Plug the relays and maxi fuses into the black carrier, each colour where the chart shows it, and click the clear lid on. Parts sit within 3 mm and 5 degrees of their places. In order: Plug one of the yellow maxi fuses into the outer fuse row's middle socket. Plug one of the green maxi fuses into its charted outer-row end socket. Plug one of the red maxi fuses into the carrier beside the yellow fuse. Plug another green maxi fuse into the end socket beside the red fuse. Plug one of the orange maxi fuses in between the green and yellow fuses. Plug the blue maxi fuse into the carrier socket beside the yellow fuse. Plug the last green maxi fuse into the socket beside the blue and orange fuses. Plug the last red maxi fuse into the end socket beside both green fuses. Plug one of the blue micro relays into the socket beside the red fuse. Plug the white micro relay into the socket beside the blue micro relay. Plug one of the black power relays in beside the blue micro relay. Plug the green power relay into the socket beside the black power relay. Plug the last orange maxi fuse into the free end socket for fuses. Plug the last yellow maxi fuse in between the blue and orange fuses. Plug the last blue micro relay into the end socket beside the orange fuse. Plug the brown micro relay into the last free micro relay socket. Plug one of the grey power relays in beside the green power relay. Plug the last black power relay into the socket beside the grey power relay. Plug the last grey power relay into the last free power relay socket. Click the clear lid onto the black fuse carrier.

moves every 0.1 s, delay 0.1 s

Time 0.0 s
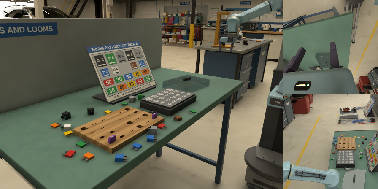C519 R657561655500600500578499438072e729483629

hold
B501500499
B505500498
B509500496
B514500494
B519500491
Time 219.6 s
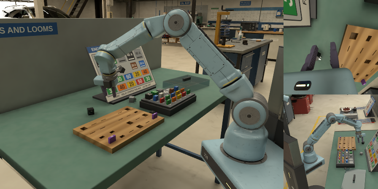C519 R465593501507597522597499477035e534509470

R461509485486462500500
R466512487488468498500
R478516492492479498500
R489517496496489499500
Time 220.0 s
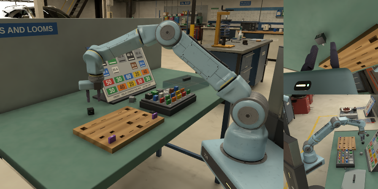C519 R448596494499600503595500533035e526521478

R497510500
R499504501
R500500501500500500500
hold
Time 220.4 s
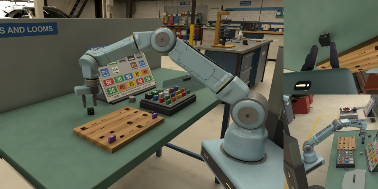C519 R445601493500600500591500542035e523526479

hold
R501506500500501500500
R501511500
R500515500500501500500
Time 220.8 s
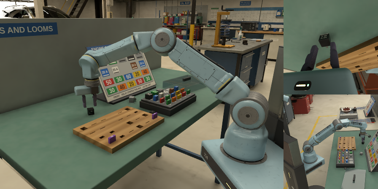C519 R445601493500600500591500541035e522526480

R500514500
R501511499
R500505500
R500502500
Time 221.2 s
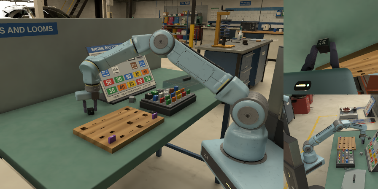C519 R446607493500600500591500541035e522528480

hold
hold
hold
R500500500500500500483
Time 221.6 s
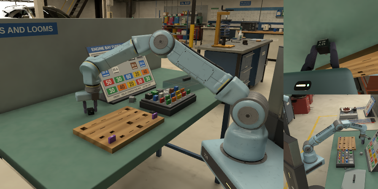C519 R446608493500600500591500541035e521528480

hold
hold
hold
R500498500500501500500
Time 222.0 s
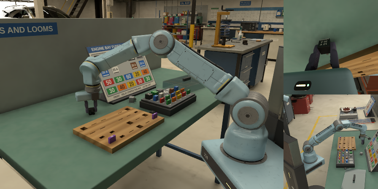C519 R446608493500600500591500541027e521528480

R503491498500503500500
R507484494500507500500
R517484484500516500500
R526488474500525500500
